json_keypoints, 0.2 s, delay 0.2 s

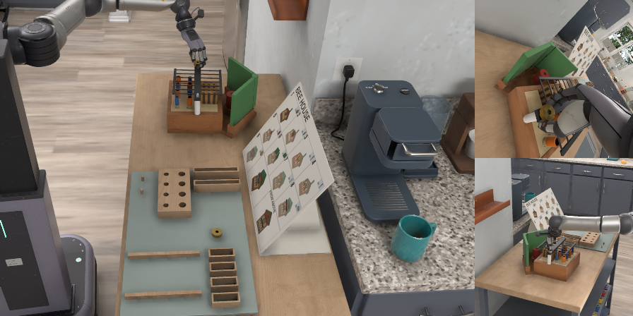R 266 -629 975, 1 0 -100, -92 -40 -1, 28, tips 12 18 105, 21 58 105, 6 60 105, -8 36 47. Base. Camera -1289 -403 1897, 74 -19 -65, -19 -98 6
{"arm": {"points": [264.3, -629.6, 1095.1, 287.7, -619.4, 975.4, 243.5, -638.6, 974.9], "thumb": [12.2, 18.3, 104.6], "index": [20.7, 58.2, 105.2], "middle": [5.5, 60.0, 104.9], "ring": [-8.4, 35.6, 47.2]}, "base": [0.0, 0.0, 0.000]}

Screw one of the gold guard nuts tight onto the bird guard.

{"arm": {"points": [264.5, -628.9, 1095.5, 287.2, -612.2, 975.7, 244.2, -645.5, 975.2], "thumb": [12.2, 15.3, 104.6], "index": [19.7, 62.3, 105.2], "middle": [5.3, 62.3, 104.8], "ring": [-8.3, 34.0, 53.7]}}
